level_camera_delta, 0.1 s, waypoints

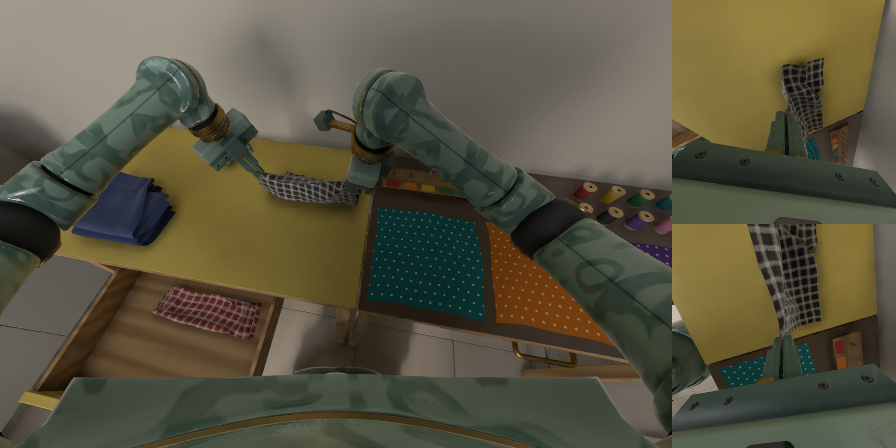R 37 396 340, -14 97 18, 22 -15 96, 2. L -179 412 399, 35 94 7, 68 -30 67, 2. Base. Head 0 58. Camera 1305, 0 85 53, 100 0 0

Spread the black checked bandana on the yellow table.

R491540456500500500498 L493534464493492508498 B500500500 E499500
